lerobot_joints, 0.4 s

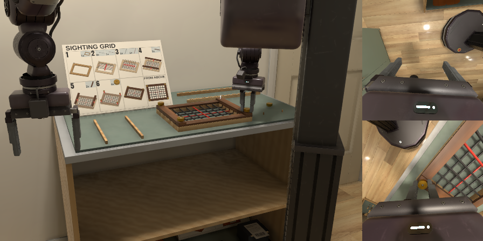R joints -11 109 -74 131 -5 -22 -164, 104 -398 59, 0 0 -100, 99 -15 0, 24. L joints 107 60 -128 103 -65 3 -111, 449 329 161, 0 0 -100, -88 -47 0, 110. Torso joints 830. Base. Camera -15 939 463, 26 -91 -32, -96 -27 0
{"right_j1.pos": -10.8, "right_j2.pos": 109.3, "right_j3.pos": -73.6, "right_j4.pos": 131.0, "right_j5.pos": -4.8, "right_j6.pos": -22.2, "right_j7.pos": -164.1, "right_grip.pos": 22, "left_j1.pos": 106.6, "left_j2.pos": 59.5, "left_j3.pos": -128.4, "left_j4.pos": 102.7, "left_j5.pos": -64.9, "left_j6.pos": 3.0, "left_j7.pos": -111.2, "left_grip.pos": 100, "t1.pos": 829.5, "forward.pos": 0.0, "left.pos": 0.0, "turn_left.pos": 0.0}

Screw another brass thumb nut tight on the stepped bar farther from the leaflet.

{"right_j1.pos": -9.1, "right_j2.pos": 109.0, "right_j3.pos": -74.8, "right_j4.pos": 130.8, "right_j5.pos": -5.6, "right_j6.pos": -22.1, "right_j7.pos": -145.6, "right_grip.pos": 0, "left_j1.pos": 106.6, "left_j2.pos": 59.5, "left_j3.pos": -128.4, "left_j4.pos": 102.7, "left_j5.pos": -64.9, "left_j6.pos": 3.0, "left_j7.pos": -111.2, "left_grip.pos": 100, "t1.pos": 829.6, "forward.pos": 0.0, "left.pos": 0.1, "turn_left.pos": 0.0}
